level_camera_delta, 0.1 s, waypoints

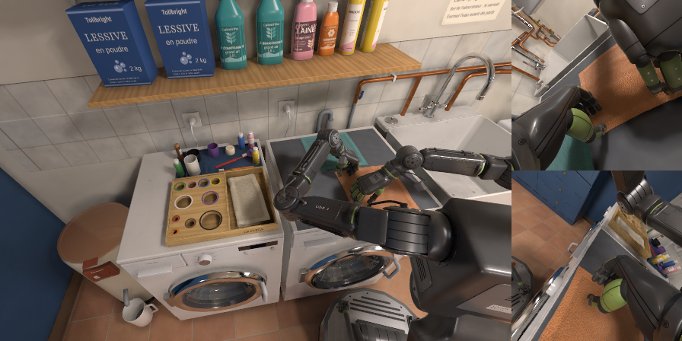R 376 748 543, -1 100 0, -99 -1 -17, 26, tips 15 26 124, 21 67 125, 4 68 125, -13 68 122, -28 70 109. L 346 752 698, 0 100 0, -99 0 -16, 26, tips 15 -26 124, 21 -67 125, 4 -67 125, -13 -68 122, -27 -70 110. Base. Camera 788, -3 72 70, 100 5 0

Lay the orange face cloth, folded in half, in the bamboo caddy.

R509500502500500500502t500499500i500501500m500501500r500500500l500500500 L511499502500500501503t500501500i500499500m500499500r500501500l500500500 B500499500
